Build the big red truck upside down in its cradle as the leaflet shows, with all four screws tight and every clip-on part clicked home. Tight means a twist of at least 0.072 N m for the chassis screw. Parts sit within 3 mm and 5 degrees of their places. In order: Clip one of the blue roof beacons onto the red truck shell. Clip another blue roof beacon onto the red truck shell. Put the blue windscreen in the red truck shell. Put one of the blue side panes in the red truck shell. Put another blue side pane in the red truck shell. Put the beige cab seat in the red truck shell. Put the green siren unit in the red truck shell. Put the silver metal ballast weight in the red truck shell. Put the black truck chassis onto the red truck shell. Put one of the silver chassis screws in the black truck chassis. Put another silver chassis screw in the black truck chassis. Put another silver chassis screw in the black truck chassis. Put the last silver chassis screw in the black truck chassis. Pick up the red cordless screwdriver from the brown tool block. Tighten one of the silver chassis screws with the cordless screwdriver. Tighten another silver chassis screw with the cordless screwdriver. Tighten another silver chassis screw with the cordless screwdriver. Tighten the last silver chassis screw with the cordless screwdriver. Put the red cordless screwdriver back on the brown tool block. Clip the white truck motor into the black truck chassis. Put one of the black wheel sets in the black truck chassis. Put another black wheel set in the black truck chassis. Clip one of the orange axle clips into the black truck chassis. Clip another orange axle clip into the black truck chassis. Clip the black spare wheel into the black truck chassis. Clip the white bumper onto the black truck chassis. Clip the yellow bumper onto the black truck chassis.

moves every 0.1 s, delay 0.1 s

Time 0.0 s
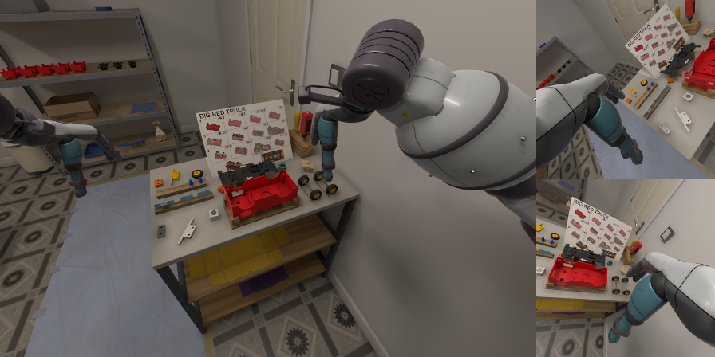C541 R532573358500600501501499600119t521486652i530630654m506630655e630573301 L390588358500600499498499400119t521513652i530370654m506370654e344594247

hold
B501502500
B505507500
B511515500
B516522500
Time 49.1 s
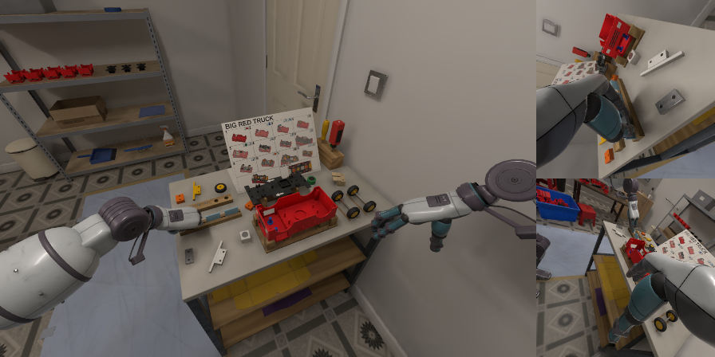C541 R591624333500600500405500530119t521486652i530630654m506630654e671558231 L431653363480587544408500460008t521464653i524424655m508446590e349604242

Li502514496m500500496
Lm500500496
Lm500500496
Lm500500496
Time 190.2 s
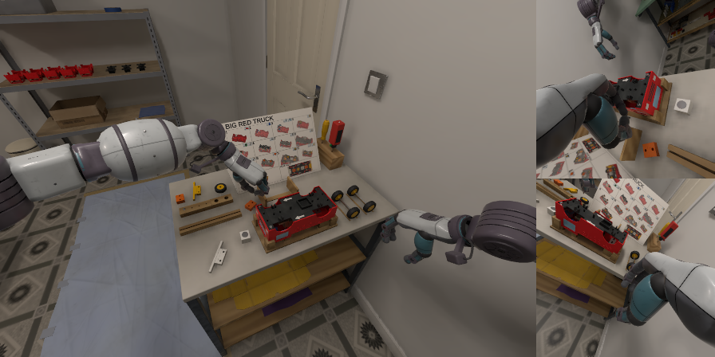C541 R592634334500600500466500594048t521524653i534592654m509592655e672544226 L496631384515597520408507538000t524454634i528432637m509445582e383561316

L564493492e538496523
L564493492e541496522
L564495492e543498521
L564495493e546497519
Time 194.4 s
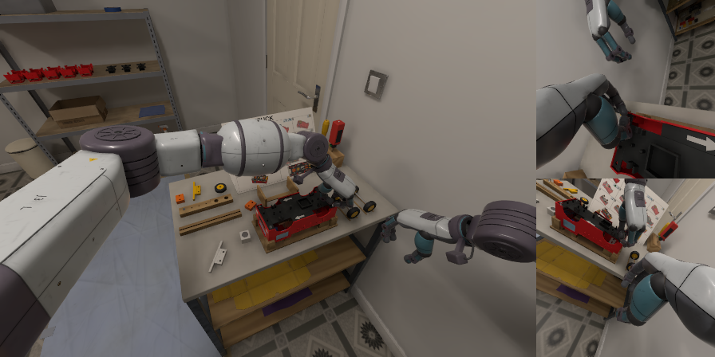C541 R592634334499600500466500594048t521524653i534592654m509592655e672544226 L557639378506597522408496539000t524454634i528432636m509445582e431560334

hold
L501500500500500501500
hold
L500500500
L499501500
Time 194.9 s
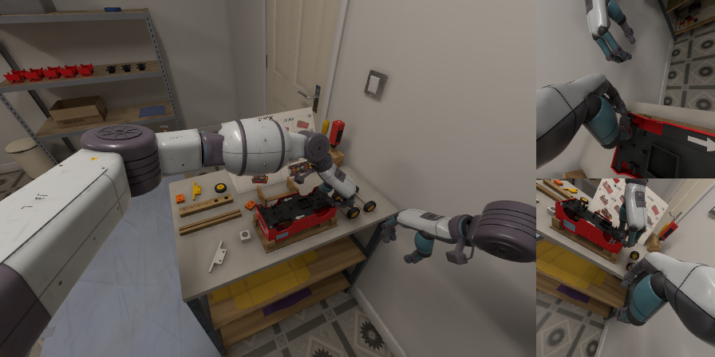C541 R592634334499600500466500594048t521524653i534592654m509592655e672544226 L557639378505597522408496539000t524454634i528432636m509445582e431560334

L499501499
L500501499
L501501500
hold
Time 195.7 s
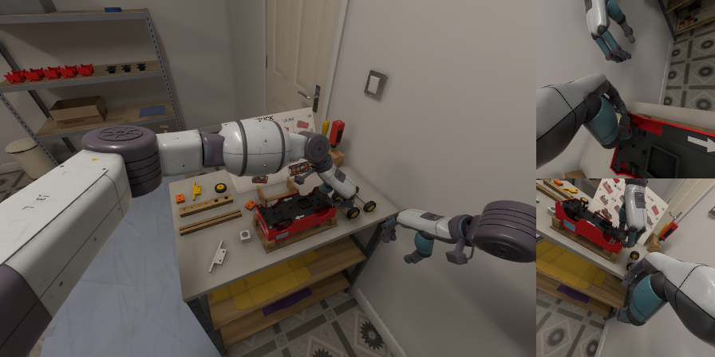C541 R592634334499600500466499594048t521524653i534592654m509592655e672544226 L557639378505597522408496539000t524454634i528432636m509445582e432560334

L500500500
L500501500
hold
hold
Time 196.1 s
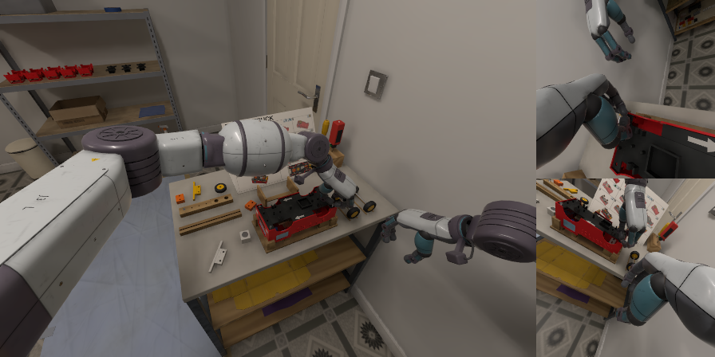C541 R592634334499600500466500594048t521524653i534592654m509592655e672544226 L557639378505597522408496539000t524454634i528432636m509445582e432560334

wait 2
Lt500496498i500503498
L499502500t500499499i500501499
Lt500501500i500499500
hold
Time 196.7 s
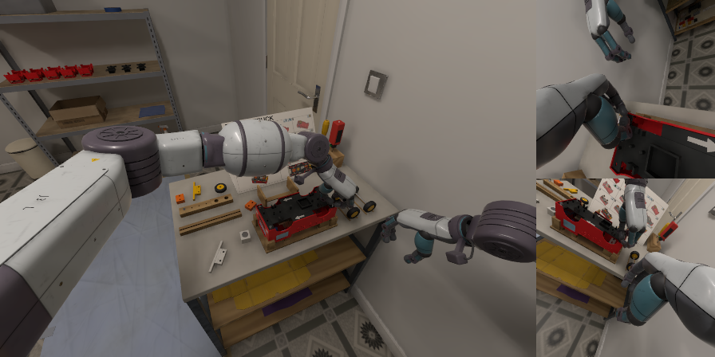C541 R592634334499600500466500594048t521524653i534592654m509592655e672544226 L557639378505597522408496538000t524454634i527432636m509445582e432560334

Lt500502500
Li500498500
Lt500503500i500496501
Lt500506500i499490500m500500503
Lt500504500i498490501m500501506
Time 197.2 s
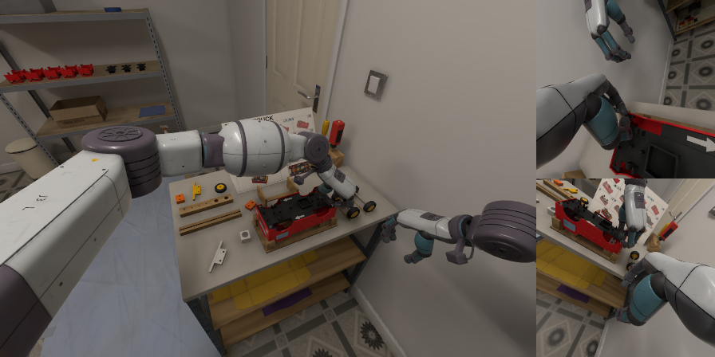C541 R592634334499600500466500594048t521524653i534592654m509592655e672544226 L557639378505597522408496538000t524457634i528431635m509445582e431560334

Lt500501499i498491500m500500507
Li498494501m500500507
Lm500500505
Li500499500
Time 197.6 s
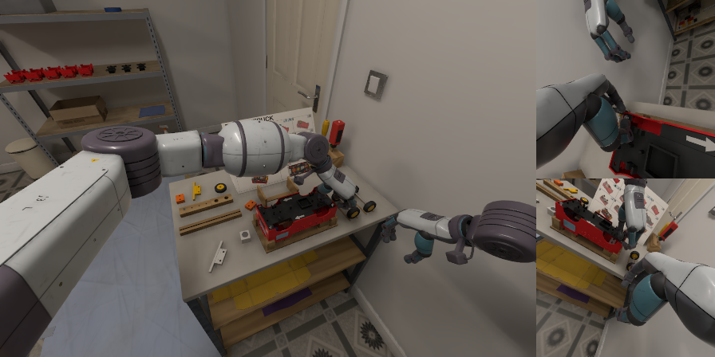C541 R592634334499600500466500594048t521524653i534592654m509592655e672544226 L557639377505597522408496539006t524459633i526420635m509446590e431561334

L500500501i500501500
Li500504500m500500501
Li501505500
L500499500t500501500i500501499
L500492500t500499499i500502498m500500498
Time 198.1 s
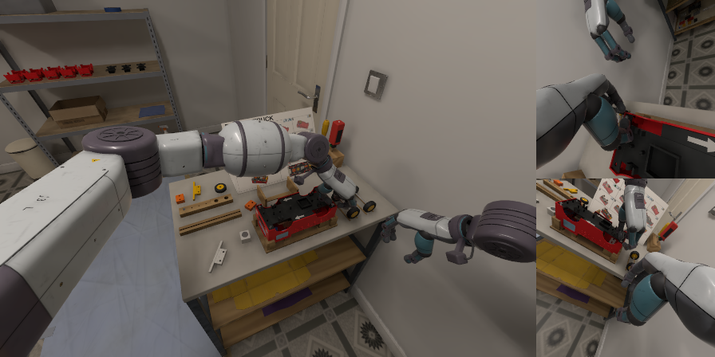C541 R592634334499600500466499594048t521524653i534592654m509592655e672544226 L557639378505597522408496539005t524459633i526421636m509446593e432560334

L498484500t500498499i500502498m500501496
L491477501t500497499i500502499
L480477501m500500496
L464482504499500499500t500502501i500501501m500499503e466490495
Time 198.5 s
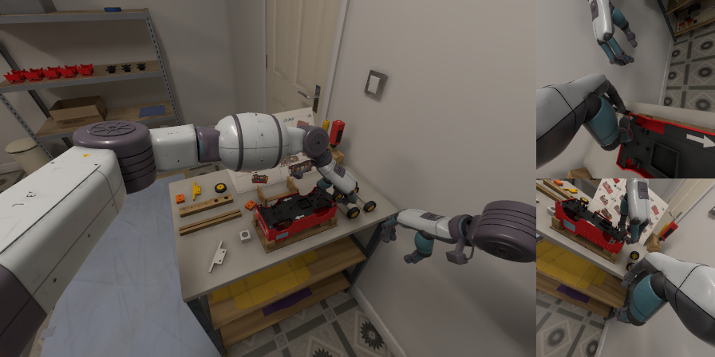C541 R592634334499600500466499594048t521524653i534592654m509592655e672544226 L553631378505597523408495538001t524457632i526423634m509447589e427557334

L449491505499500498500t500501500i500501500m500499503e454495491
L438498506t500503501i500500501m500499504e447501486
L435502506499500499500m500500502e447505483
L435503506499500499500e449506480
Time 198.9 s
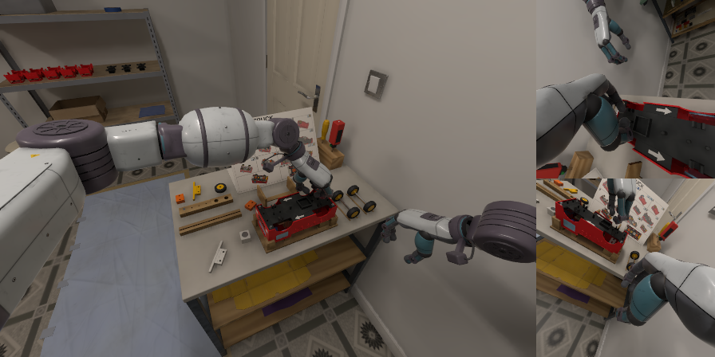C541 R592634334499600500466499594048t521524653i534592654m509592655e673543226 L530629380507597522408498538004t524459633i526423635m509446592e406556328

L435506506499500499500e451507478
L435506506499500499500e454506477
L435508505499500499500e457507476
L436509506499500498500e460507475
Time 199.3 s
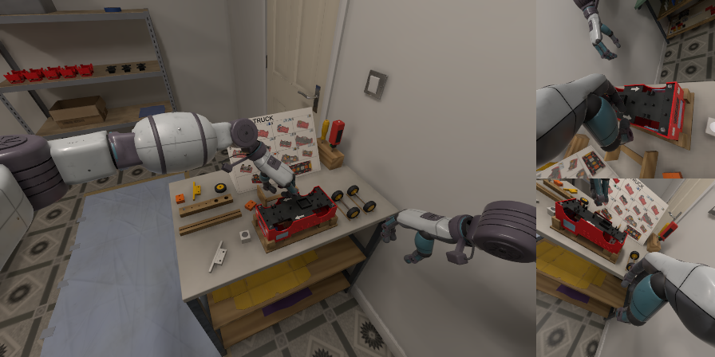C541 R592634334499600500466499594048t521524653i534592654m509592655e672544226 L502631382509597522408500538005t524460633i526423635m509446593e386559318

L436509506e464505475
L436511506499500499500e467505475
L436510506499500499500e470505476
L436511506499500499500e472506476
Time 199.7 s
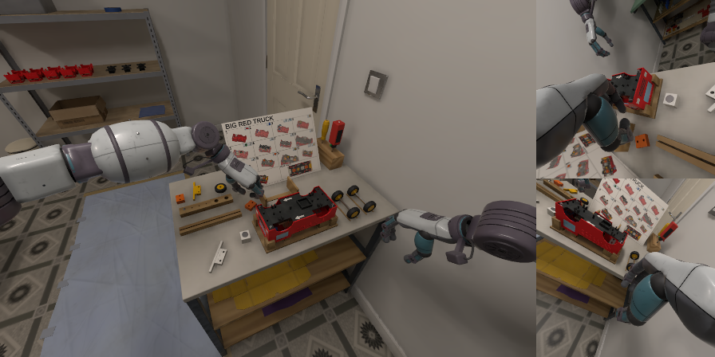C541 R592634334499600500466499594048t521524653i534592654m509592655e672544226 L476635384512597521408503538005t524460633i526423635m509446593e371561307

L436512506499500499500e475505477
L437513506e479505479
L437514506499500499500e482504480
L438516506e484505482
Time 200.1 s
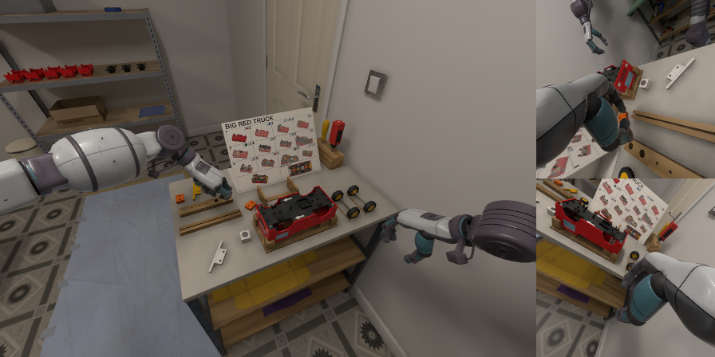C541 R592634334499600500466499594048t521524653i534592654m509592655e672544226 L449641387514597520408505539005t524460633i526423635m509446593e362563298

L439517506500500499500e487505484
L446517505e491506488
L455514505500500500500e494504492
L467516503499500500500e498506496
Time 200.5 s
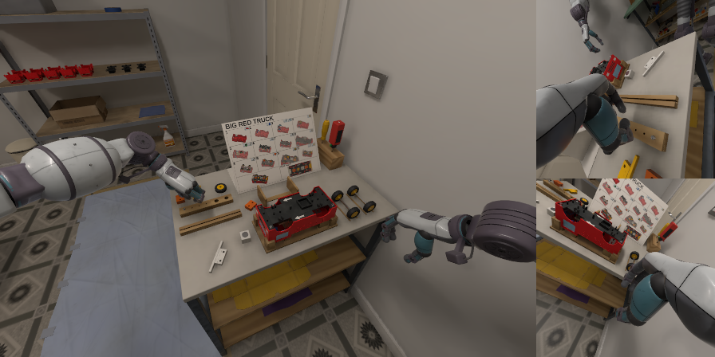C541 R592634334499600500466499594048t521524653i534592654m509592655e673544226 L426647389516597520408507539005t524460633i526423635m509446593e358566292

L477513502e499505498
L486509502e500503499
L491510500e501503500
L495508500
